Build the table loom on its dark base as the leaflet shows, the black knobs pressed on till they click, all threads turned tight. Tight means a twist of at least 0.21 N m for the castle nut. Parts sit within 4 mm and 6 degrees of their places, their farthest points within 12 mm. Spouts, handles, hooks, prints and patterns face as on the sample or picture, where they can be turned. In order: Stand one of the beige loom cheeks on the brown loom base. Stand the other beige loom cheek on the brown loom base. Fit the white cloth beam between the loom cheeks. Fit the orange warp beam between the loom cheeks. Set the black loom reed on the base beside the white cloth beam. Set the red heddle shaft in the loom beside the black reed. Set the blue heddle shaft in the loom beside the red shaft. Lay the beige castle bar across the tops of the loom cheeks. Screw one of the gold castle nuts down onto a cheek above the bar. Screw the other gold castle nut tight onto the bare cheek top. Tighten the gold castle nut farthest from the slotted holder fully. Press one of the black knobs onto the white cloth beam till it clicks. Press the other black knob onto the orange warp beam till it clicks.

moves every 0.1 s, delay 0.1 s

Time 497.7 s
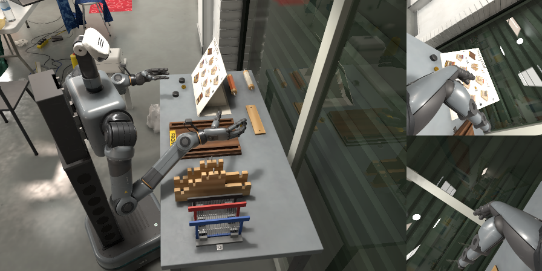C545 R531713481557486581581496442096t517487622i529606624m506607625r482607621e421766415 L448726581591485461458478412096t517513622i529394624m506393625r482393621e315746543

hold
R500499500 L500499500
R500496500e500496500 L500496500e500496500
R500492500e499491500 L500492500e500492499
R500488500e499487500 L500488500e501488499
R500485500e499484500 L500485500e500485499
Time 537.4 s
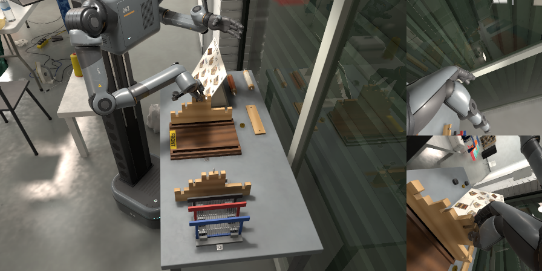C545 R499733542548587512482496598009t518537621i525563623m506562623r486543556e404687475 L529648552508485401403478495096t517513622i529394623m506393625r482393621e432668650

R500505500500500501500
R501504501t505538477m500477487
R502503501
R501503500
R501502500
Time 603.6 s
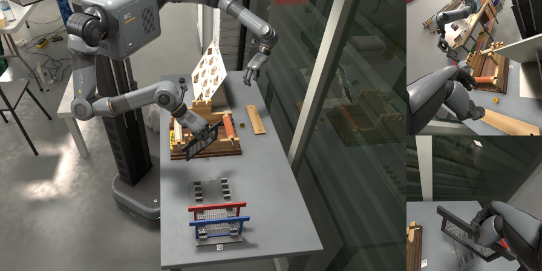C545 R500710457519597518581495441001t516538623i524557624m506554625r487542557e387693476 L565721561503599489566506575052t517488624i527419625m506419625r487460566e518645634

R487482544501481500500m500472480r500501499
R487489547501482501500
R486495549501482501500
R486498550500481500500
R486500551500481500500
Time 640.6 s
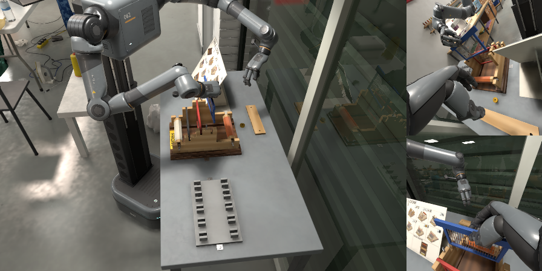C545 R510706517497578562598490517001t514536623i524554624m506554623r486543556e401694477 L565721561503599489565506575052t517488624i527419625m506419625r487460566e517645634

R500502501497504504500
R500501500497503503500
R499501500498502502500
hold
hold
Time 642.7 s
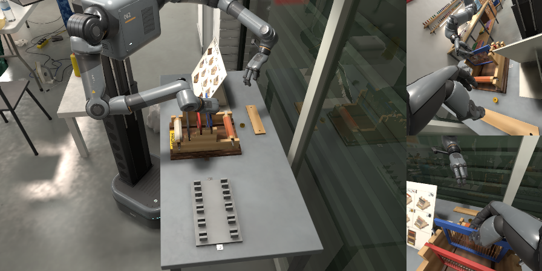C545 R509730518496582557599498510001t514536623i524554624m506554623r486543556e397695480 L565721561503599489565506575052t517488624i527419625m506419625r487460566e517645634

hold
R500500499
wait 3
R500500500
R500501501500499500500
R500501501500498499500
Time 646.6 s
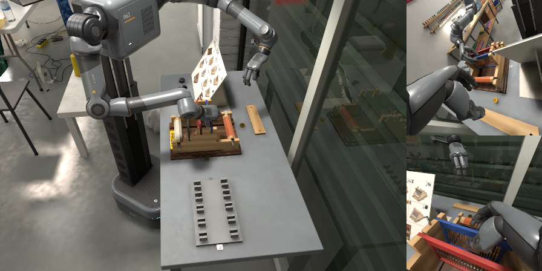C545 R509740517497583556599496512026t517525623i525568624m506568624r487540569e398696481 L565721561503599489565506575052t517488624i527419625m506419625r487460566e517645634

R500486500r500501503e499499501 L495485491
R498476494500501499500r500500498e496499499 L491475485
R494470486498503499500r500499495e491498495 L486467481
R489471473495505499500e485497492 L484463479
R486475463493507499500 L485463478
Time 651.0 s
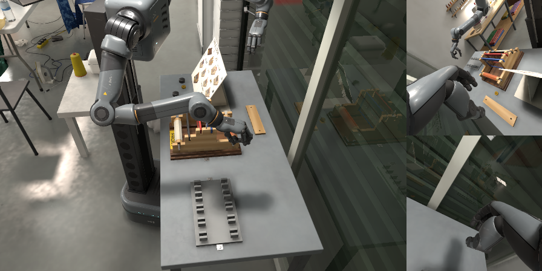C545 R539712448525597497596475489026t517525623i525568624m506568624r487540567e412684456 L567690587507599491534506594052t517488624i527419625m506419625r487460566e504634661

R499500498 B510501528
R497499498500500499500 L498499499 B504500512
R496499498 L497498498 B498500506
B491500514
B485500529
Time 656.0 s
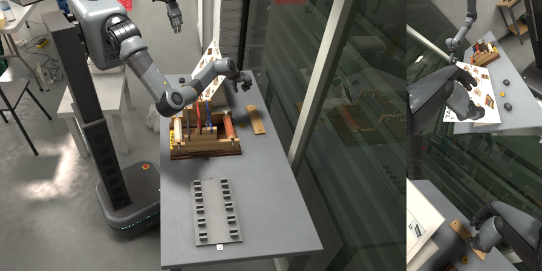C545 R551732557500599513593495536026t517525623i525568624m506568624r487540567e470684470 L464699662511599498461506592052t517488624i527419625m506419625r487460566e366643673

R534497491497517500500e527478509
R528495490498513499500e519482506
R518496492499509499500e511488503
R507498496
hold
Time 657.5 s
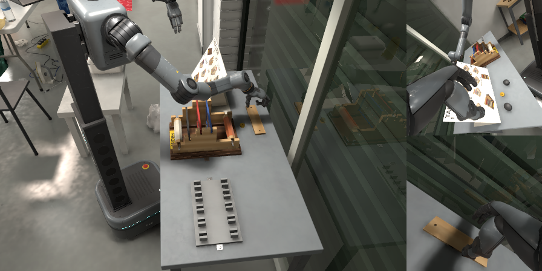C545 R572757555502600509599497512072t517503623i528591624m506591624r487540567e483682488 L465699662511599498461506592052t517488624i527419625m506419625r487460566e366643673

R501522500e499504513
R500513500
R500506500
R500503500
R500501500
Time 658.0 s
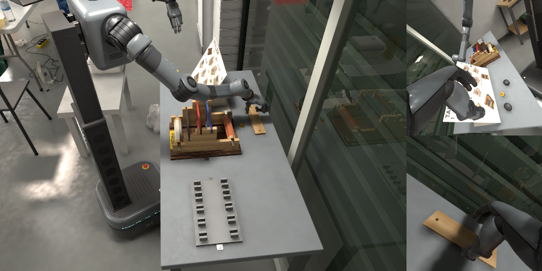C545 R573766555502600509599497512074t517502623i528592624m506592624r487540567e483685495 L464699662511599498461506592052t517488624i527419625m506419625r487460566e366643673

hold
hold
R500503500t500502500i500498500m500498500
R501508500
R501513500
R501518499500501500500
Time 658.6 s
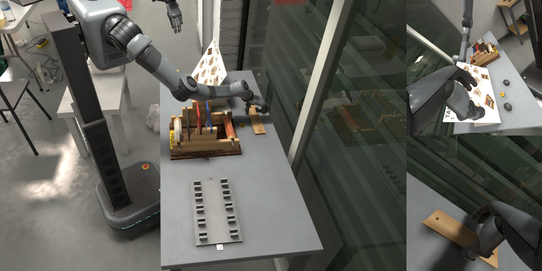C545 R573768556502600509599497512071t517503623i528591624m506590624r487540567e482685497 L464699662511599498461506592052t517488624i527419625m506419625r487460566e366643673

R501521499
R502520499
R502516500
R500512500
R500506500
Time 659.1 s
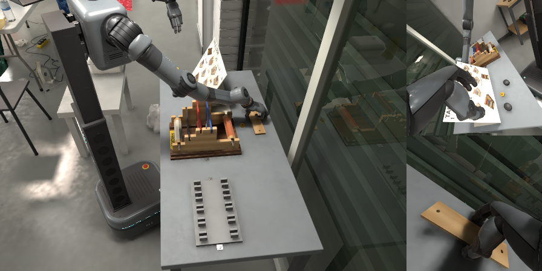C545 R574778555502600509599497511070t517503623i528590624m506590624r487540567e481687507 L465699662511599498461506592052t517488624i527419625m506419625r487460566e366643673

hold
hold
Rt501504500i500496500m500497500
Rt501510500i499490500m500492500
Rt500514500i499487500m500488500
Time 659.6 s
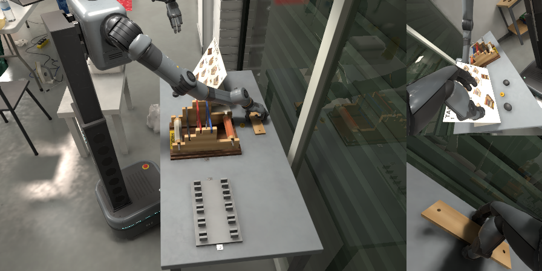C545 R574779555502600509599497511069t516503623i527589624m506589624r487540567e482687509 L464698662511599498461506592052t517488624i527419625m506419625r487460566e366643673

Ri499487500m500488500
Rt500513500i500501500m500488500
Rt501501500i500500501m500501500
Rt502523498i499490499m500492498r500500498
Rt504544489i498478496m500482494r500500497
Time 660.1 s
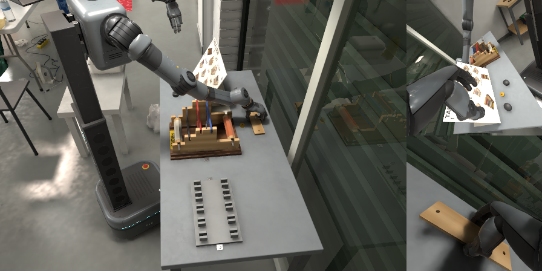C545 R574778555502600509599497511053t516509623i527580625m506578625r487540567e481687509 L464698662511599498461506592052t517488624i527419625m506419625r487460566e366643673

Rt506558478i498472492m500473490r500500497
Rr500500497
Rt507558476i498470491m500471489r500500497
Rt508557476r500500497
Rr500500497
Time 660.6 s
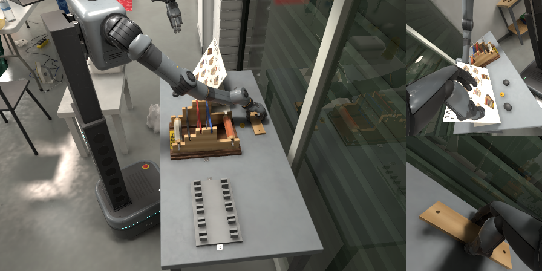C545 R574778556502600509599497511049t515512623i526577625m506578624r487540563e482687509 L464699662511599498461506592052t517488624i527419625m506419625r487460566e366643673

R501501498
R501494498r500501497
R500485498500498499500
R496479497500492499500
R491478495500487499500t509557476r500501498
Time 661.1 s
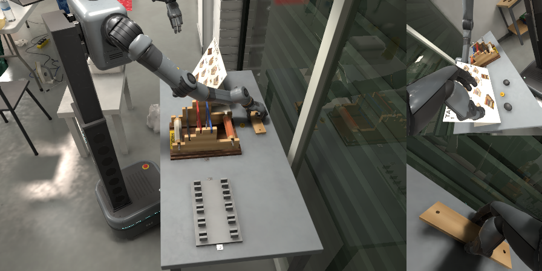C545 R574776555502600509599497512049t514512624i526577625m506578624r487541558e482687504 L465699662511599498461506592052t517488624i527419625m506419625r487460566e366643673

R488479494500483500500e507485461
R488480494500481500500e509479464
R489482494500481500500e510476469
R489482495500482501500
R488481495500482501500
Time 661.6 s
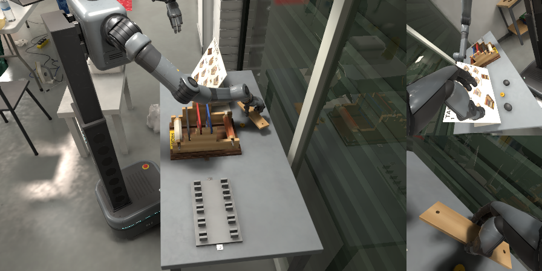C545 R569766552501600509592496539049t515512624i526577625m506578624r487542556e485679484 L464698662511599498461506592052t517488624i527419625m506419625r487460566e366643673

R488480495500481500500
R488481494500481500500
R489481494500481501500
R489481494500481501500t510557476r500501500
R490481493500482500500
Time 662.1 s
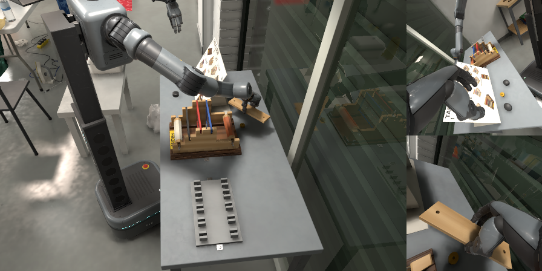C545 R562755549497600508570496571049t515512624i526577625m506578624r487542556e492661475 L464698662511599498461506592052t517488624i527419625m506419625r487460566e366643673

R489481493500482500500e504478494
R488480494500482501500e497493490
R487480495500481501500
R489480495500481500500
R489480495500481500500
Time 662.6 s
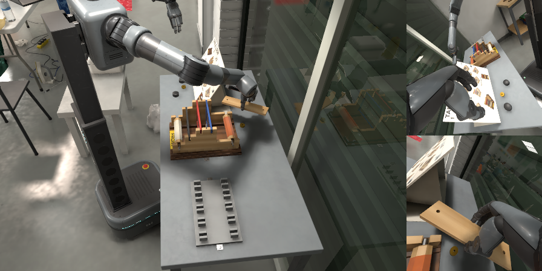C545 R555745545494600507542496591049t516512624i526577625m506578624r486543556e493649471 L464699662511599498461506592052t517488624i527419625m506419625r487460566e366643673

R489480495500481501500
R489481495500481501500
R489481495500482500500
R489481494500482500500
R489481494500481501500
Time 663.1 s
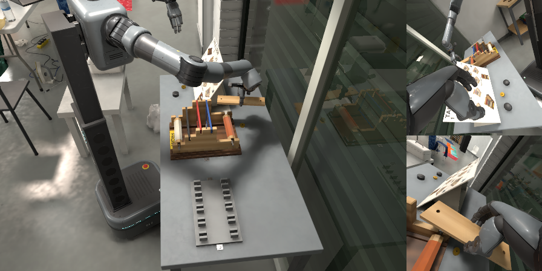C545 R550736542493600505511496599049t516512624i526577625m506578624r486543556e491647467 L465699662511599498461506592052t517488624i527419625m506419625r487460566e366643673

R489481494500481501500
R489481494500482500500e503490501
R488481495500482500500e502492501
R488482495500482500500e502494501
R487486493499482501500
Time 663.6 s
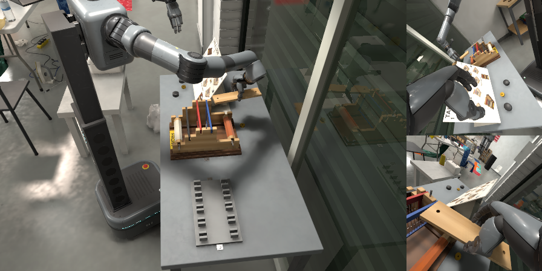C545 R543724539492600502472496596049t516512624i526577625m506578624r486543556e492644467 L465698662511599498461506592052t517488624i527419625m506419625r487460566e366643673

R486487492499482501500
R485490492500482500500
R483493492500481500500
R482496491500481500500
R481498491500482500500
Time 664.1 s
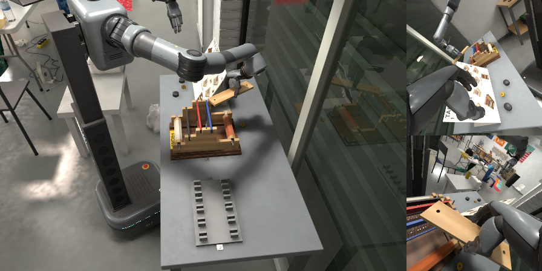C545 R534719535492600498441496580049t516512624i526577625m506578624r486543556e492641466 L465699662511599498461506592052t517488624i527419625m506419625r487460566e366643673

R480499490499482501500
R480499490499482501500
R480500490500482500500
R480500490500482500500
R480500490500482500500
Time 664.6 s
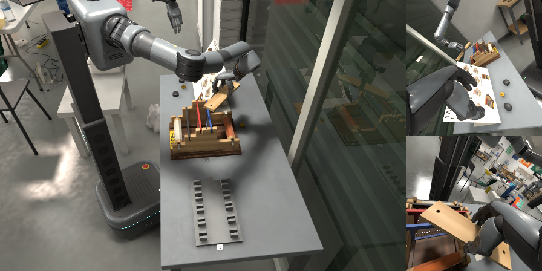C545 R523718529493600495416496555049t516512624i526577625m506578624r486543556e490640464 L465699662511599498461506592052t517488624i527419625m506419625r487460566e366643673

R480500490499482500500
R480500490499482500500e499493498
R480500490500482500500
R480500490500482500500
R480501490500482500500
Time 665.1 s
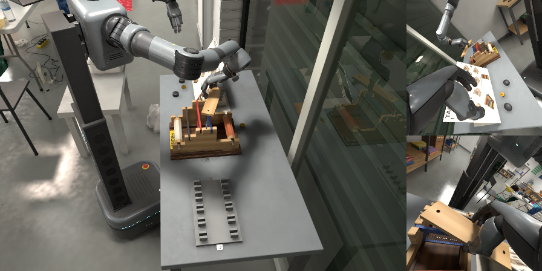C545 R512718523495600493403497523049t516512624i526577625m506578624r486543556e489637462 L465699662511599498461506592052t517488624i527419625m506419625r487460566e366643673

R481502491500483500500
R483504492499485501500
R488508494499489501500
R493510497500494500500
R497510499
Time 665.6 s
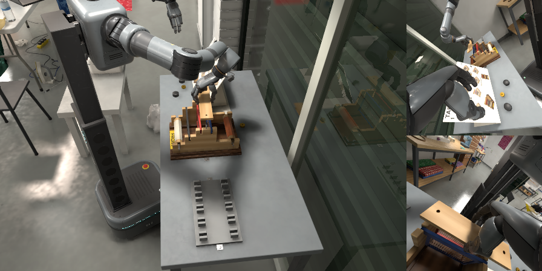C545 R503720519497600491400496494049t516512624i526577625m506578624r486543556e488637461 L464699662511599498461506592052t517488624i527419625m506419625r487460566e366643673

R499509499500499500500
R500506499
R500503500
hold
hold
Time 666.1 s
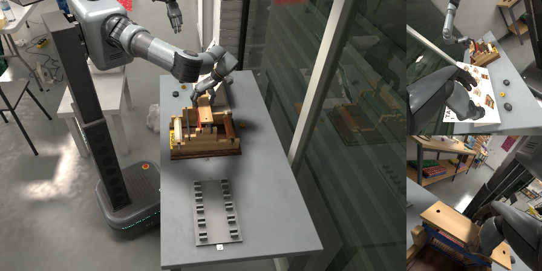C545 R502725518497600492401496490049t516512624i526577625m506578624r486543556e488639461 L465699662511599498461506592052t517488624i527419625m506419625r487460566e366643673

hold
R500499498
R500499495501501499500
R500499493502501499500
R500499492503501499500
R500500493
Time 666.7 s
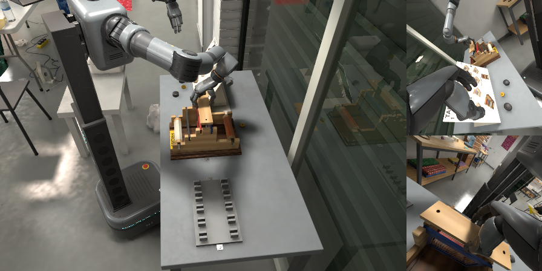C545 R502725517498600493400497491049t516512624i526577625m506578624r486543556e487638460 L465699662511599498461506592052t517488624i527419625m506419625r487460566e366643673

R500500495502500499500
R500499497
hold
hold
R500500500
R500500499
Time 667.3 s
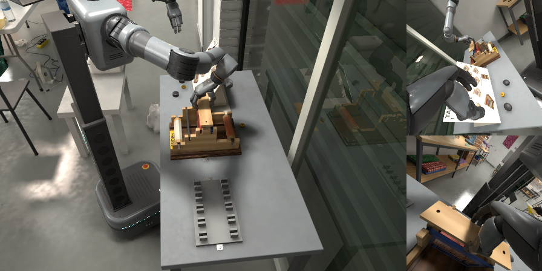C545 R502724514499600496400499492049t516512624i526577625m506578624r486543556e485635458 L464699662511599498461506592052t517488624i527419625m506419625r487460566e366643673

R500501499
R500502499
R500503499
R500504500
R500504500501500500500
